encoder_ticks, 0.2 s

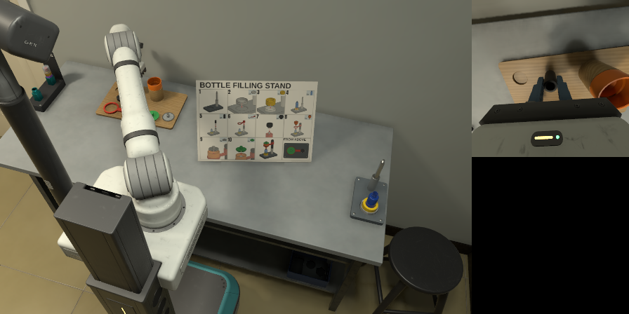R joints -33 67 60 0 53 32, 645 388 49, 0 0 -100, 2 -100 0, 25. Torso joints 579. Base. Camera -490 -409 1246, 59 19 -78, 31 -95 1
1667,2816,2729,2052,2646,2412,25,579,0,0,2048

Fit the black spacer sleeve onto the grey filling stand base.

1668,2803,2737,2052,2651,2411,20,579,0,0,2048
